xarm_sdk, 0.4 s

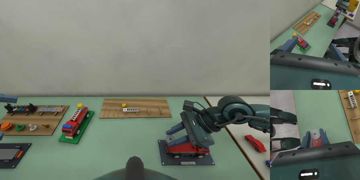R 308 -131 121, 1 62 -78, 100 -1 1, 31. L 290 335 278, 38 -73 -57, -90 -42 -6, 110. Base. Head 0 40. Camera 114 0 510, 77 0 -64, 0 -100 0
right.set_servo_cartesian([307.9, -131.5, 120.6, 179.3, -38.6, 90.1])
right.set_gripper_position(242)
left.set_servo_cartesian([289.7, 334.9, 278.1, -174.0, -55.3, -69.8])
left.set_gripper_position(850)
base.move(0.0, 0.0, 0.0)
head.move(-0.1, 39.9)

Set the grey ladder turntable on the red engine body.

right.set_servo_cartesian([306.4, -152.6, 115.7, 178.7, -38.1, 90.9])
right.set_gripper_position(164)
base.move(0.1, 0.0, 0.0)
head.move(0.0, 39.9)
